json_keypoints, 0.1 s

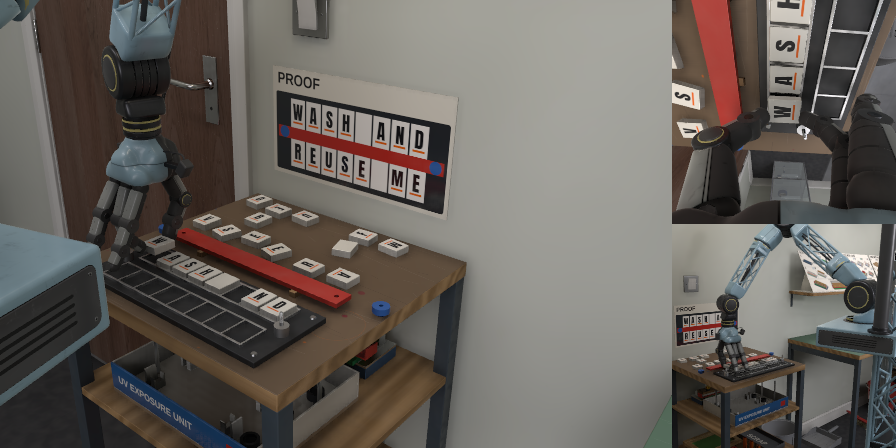R 624 185 53, 1 -1 -100, -96 27 -1, 38, tips 0 -32 176, 30 102 174, 0 30 178, -30 99 175. Base. Camera -215 -483 524, 85 34 -40, 38 -92 2
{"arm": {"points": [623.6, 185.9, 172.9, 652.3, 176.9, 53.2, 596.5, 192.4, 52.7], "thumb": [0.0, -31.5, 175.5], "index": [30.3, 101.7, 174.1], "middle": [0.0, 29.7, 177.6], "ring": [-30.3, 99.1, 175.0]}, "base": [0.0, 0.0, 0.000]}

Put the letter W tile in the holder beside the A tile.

{"arm": {"points": [624.0, 186.4, 171.5, 645.6, 179.3, 51.7, 603.8, 191.2, 51.3], "thumb": [0.0, -17.5, 171.5], "index": [30.3, 107.7, 169.9], "middle": [0.0, 8.2, 171.3], "ring": [-30.3, 98.9, 175.1]}}
